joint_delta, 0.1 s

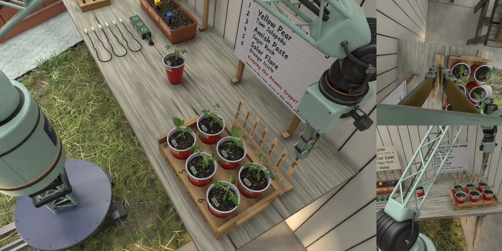R joints 39 49 72 0 58 51, 765 -602 1014, 0 -1 -100, -100 -1 0, 0. Torso joints 145. Base. Camera 291 -800 1672, 29 52 -80, 87 -48 1

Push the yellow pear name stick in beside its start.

R498471488500548502499 B500500500
